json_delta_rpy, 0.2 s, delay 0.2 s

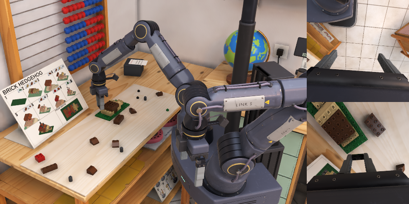R 403 -565 90, 0 0 -100, -24 97 0, 31. L 242 270 337, 0 0 -100, 0 100 0, 110. Base. Camera 564 1016 1021, -23 -83 -50, -97 26 1

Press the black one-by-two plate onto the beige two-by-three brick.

{"right": {"position": {"x": -37.6, "y": -38.0, "z": 0.0}, "rotation": {"roll": 0.2, "pitch": -0.1, "yaw": 9.4}, "grip": 0.00}}
